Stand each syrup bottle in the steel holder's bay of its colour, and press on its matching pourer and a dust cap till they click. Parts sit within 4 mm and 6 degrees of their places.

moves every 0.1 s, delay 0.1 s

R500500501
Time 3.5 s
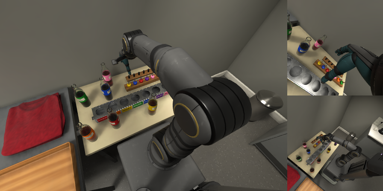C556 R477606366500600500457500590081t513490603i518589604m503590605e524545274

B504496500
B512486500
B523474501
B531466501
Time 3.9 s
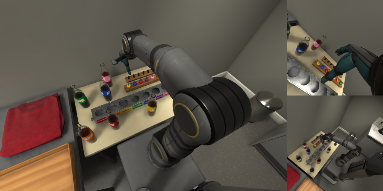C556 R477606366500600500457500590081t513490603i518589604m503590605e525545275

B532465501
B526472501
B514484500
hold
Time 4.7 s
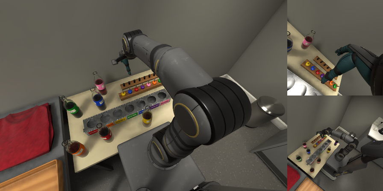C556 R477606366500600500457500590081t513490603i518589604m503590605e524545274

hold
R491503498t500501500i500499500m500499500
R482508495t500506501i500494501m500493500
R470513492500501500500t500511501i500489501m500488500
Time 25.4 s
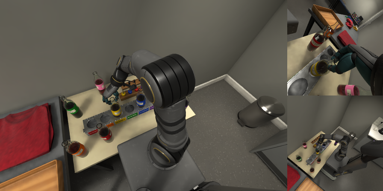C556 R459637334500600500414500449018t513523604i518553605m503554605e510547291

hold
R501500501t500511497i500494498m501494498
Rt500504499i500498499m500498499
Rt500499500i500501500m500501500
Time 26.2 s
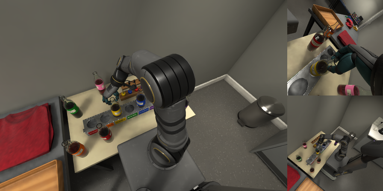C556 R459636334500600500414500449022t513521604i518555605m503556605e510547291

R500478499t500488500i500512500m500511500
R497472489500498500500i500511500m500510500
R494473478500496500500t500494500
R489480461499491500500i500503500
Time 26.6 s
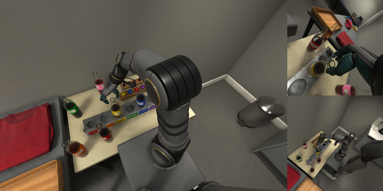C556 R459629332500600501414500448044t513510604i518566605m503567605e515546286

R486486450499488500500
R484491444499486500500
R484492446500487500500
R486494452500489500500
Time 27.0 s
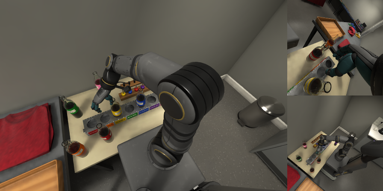C556 R453624314500600500422500437046t513509604i518568605m503569605e521545280

R489496460500491500500
R492502473
R496508485499497500500
R498508495
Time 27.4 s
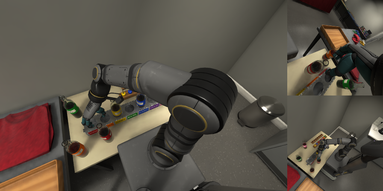C556 R450623301500600501429501429046t513509604i518568605m503569605e523545278

hold
hold
R501500501
hold
R501501501t500504500i500497500m500497500
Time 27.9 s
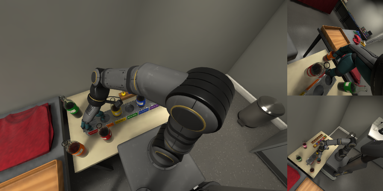C556 R449625300500600500430500429046t513509604i518568605m503569605e522545278

R500509501t500506500i500495500m500495500
R501518501m500495500
R501525501t500505500i500495500m500495500
R501526501t500504500i500496500m500495500
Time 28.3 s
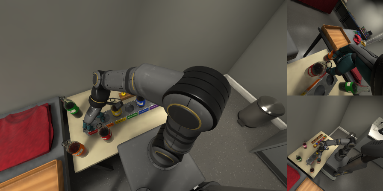C556 R449629300500600500430500429036t513515604i518564605m503564605e521545279

R500523501t500504500i500496500m500495500
R500517501t500504500i500496500m500494500
R501510500t500504500i500496500m500494500
R501505500t500504500i500496500m500494500
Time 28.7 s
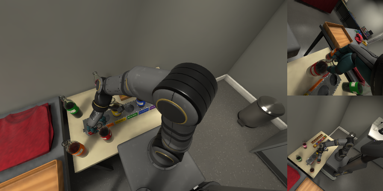C556 R449637300500600500430500429025t513520605i518558605m503556606e516545282

Rt500504500i500496500m500494500
Rt500502500i500496500m500500499
Rt500499500i500496500
Rt500504499i500499500m501497499
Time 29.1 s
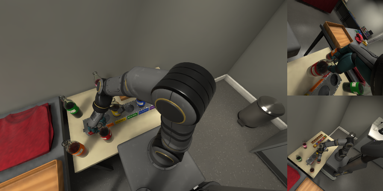C556 R449638299500600500429500429021t513521605i518554605m503555605e516545282

Rt501510498i499496499m501494499
Rt501514497i499494498m500493499
Rt501512497m500494498
Rm500493498
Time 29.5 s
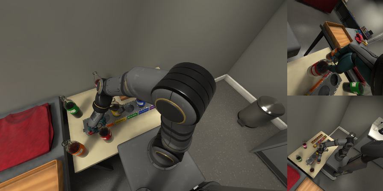C556 R449638299500600500429500429019t513523605i518554605m503554606e516545282

Ri500494498
R500499501
R500495501t500512497
R500490501
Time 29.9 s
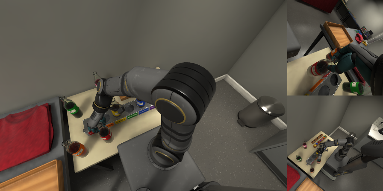C556 R449638299500600500429500429018t514522605i518554605m503553606e516545282

R501483501
R501476501t500514496i499493498m501493497
R501469501t500515496i499492498
R500467501t500517495i499491497m501492496
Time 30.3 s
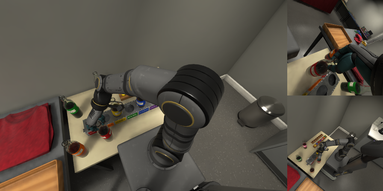C556 R450632299500600500429500429018t514523605i518553605m503553606e519545280

R498469502
R496475504i500492497
R491484507500501500500
R486492511500503500500
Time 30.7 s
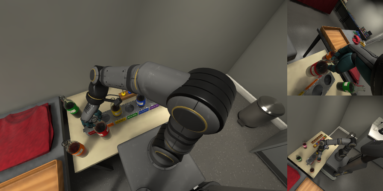C556 R448622301500600500429500429018t513523605i518553605m503553606e522545278

R480497515500504500500
R473499520500506501500
R468499523500507501500
R465499525500507501500
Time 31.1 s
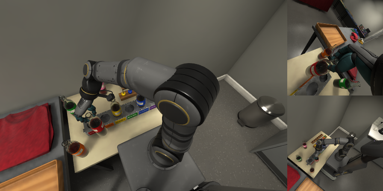C556 R439621307500600500425500434018t513523605i518553605m503553606e515546282

R466499525500507500500
R469499523500506500500
R475498519500506500500e477507509
R481498514500504501500
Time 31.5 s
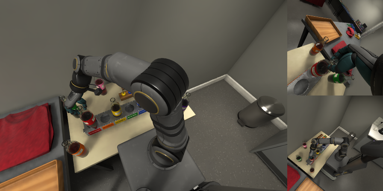C556 R429622314501600500421501439018t513523605i518553605m503553606e507547287

R488501509500503501500
R493505506
R497505503
Rt500516495i499493498m500491496
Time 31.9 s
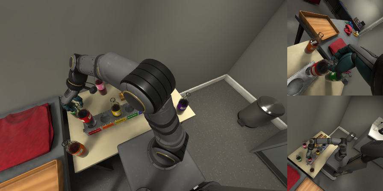C556 R424623317500600500418500442018t513523605i518553605m503553606e501549289

hold
hold
hold
hold
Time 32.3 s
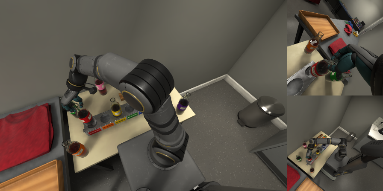C556 R424624317500600500418500442018t513523604i518553605m502553606e501550289

R502497501
hold
hold
hold
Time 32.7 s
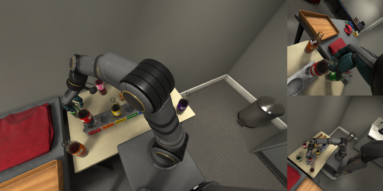C556 R424623317500600500418500442018t513523604i518553605m502553606e501550289

hold
R501500500
R501501500
R501502500
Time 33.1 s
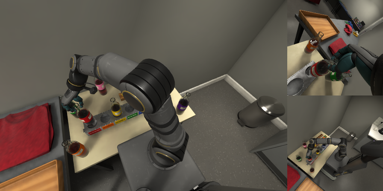C556 R424624317500600500418500442018t513523604i518553605m502553606e501550289

R502503500t499516496m501490496
R502504500
R502505500
R501505500
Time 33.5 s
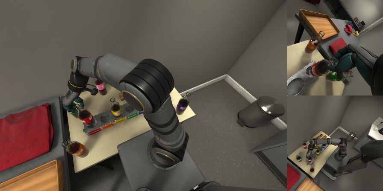C556 R424626317500600500418500442018t513523605i518553605m502553606e501550289

R501504500
hold
hold
hold
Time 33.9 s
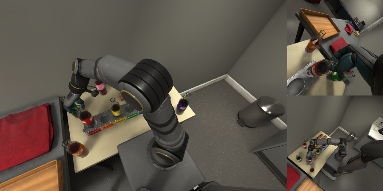C556 R424627317500600500418500442018t513523605i518553605m502553606e500550290

R501504501
R501510501
R500516501
R500518501
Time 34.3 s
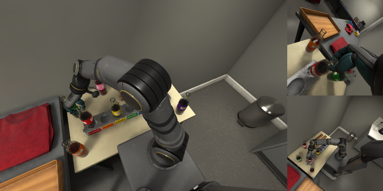C556 R424631317500600500418500442018t513523605i518553605m502553606e499551290

R501516501
R501513501
R501507500
R501505500
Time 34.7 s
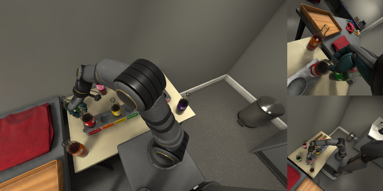C556 R424636317500600500418500442018t513523605i518553605m502553606e497552292

hold
hold
hold
R500501501t499512496i500495498m501492496
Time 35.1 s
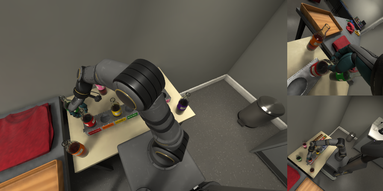C556 R424637317500600500418500442018t513523605i518553605m502553606e497552292

R500500501t500504499i500498500m500497499
Rt500499500i500501500m500501500
Rt500499500i500502500m500502500
R501499501t500499500i500502500m500502500
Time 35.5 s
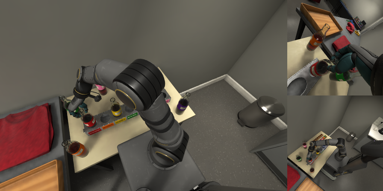C556 R424637317500600500418500442021t513521605i518554605m502554606e497552292

R501497501t500498500i500502500m500502500
R501488501t500495500i500506500m500507500
R500478499t500490499i499513500m500511499
R498472489t500490499i500512500m501512499
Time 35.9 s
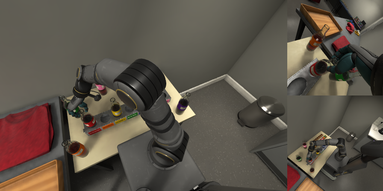C556 R424633317500600500418500442033t513516605i518561605m502561606e498551291

R496472475t500494500
R493479458m501503500
R491486447
R490491441500500500500
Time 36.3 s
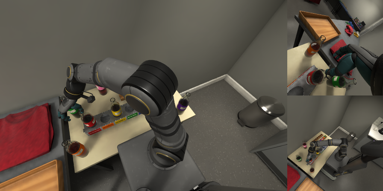C556 R422626307500600500418500442047t513510605i518569605m503569605e502549287

R490492442
R492493449
R493495458
R495502471
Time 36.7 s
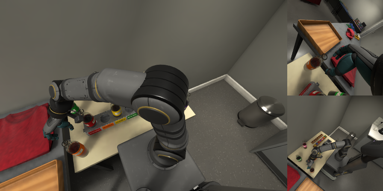C556 R418623285500600500418500442046t513510605i518569605m503568605e507547281

R497508483
R500509494
hold
R501501501
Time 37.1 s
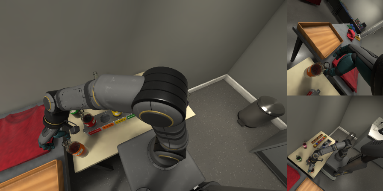C556 R418626281500600500418500442046t513510605i518569605m503568605e507547281

hold
hold
R501508501t500506499i500495500m500495500
R501517501
R502525501t500505500i500495500m500495500
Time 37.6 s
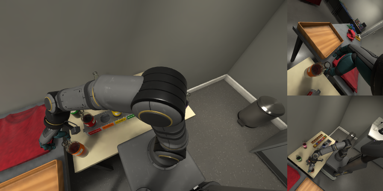C556 R418628281500600500418500442039t513514604i518565605m503565605e505547281

R501526501t500504500i500495500m500495500
R501522501t500503500m500495500
R501516501t500504500i500496500m500495500
R501509501i500496500m500495500
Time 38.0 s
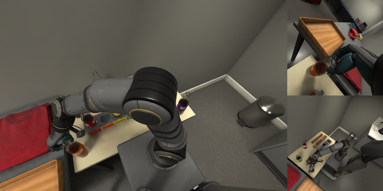C556 R418636281500600500418500442031t513517604i518561605m503560605e503548282

R501505501t500504500i500496500m500495500
Rt500504500i500496500m500495500
Rt499504500i500496500m500498500
Rt499504500i500496500m500501500
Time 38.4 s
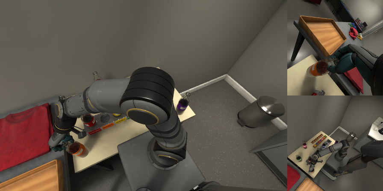C556 R418638281500600500418500442021t513521604i518556605m503555605e501548282

Rt500499500i500496500
Rt501505499i499498499m500497499
Rt501510497i499495498m500494498
Rt501508498i499497499m500496499
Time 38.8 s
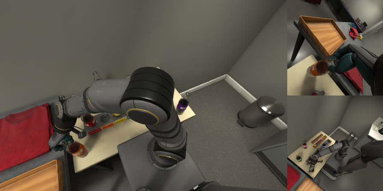C556 R418638281500600500418500442020t513522604i518555605m503555605e501548282

Rt501508498i500495499
Rt501509498i500494499m500496499
R501499501t500510498i500493498
R501495501
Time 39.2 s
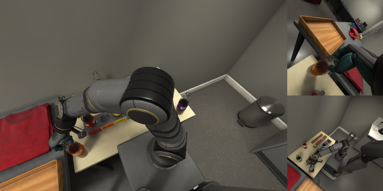C556 R418638281500600500418500442019t513523604i518554605m503555605e501548282

R501490501
R500482501t500510497
R500475501t501512496m501495498
R501468501t501513496i499492498m501494498
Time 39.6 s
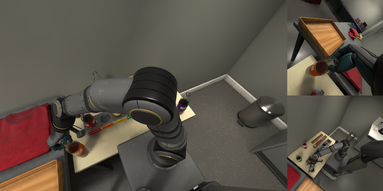C556 R418634281500600500418500442019t513523604i518554605m503555606e503548282

R501467501t501515495i499491497
R503469502
R505475504
R510484508t501514496
